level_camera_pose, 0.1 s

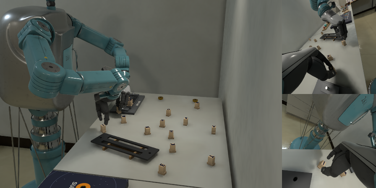R -158 505 1156, 0 100 0, -53 0 85, 19, tips 15 23 124, 15 71 126, 6 43 74. L -103 514 1324, -23 96 -13, -46 0 89, 5, tips 15 -31 124, 16 -59 126, 6 -44 71. Base. Camera 564, 0 32 95, 100 0 0
R461626539500600500447500585019t500500500i500500500m500500500 L474629581477596487454500589005t500500500i500500500m500500500 B500500500

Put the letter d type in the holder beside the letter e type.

L476622590477596482443502582000t501487496i502514495m500500497
